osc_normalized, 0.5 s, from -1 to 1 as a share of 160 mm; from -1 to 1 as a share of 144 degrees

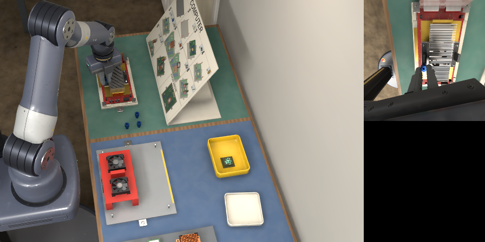R 307 368 878, 0 0 -100, 96 29 0, 13. Base. Camera 236 -845 2269, 17 57 -80, 98 -21 6

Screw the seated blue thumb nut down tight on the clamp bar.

[-0.003, -0.003, 0.000, -0.001, -0.001, -0.048, 1.00, 0.000, 0.000, 0.000]
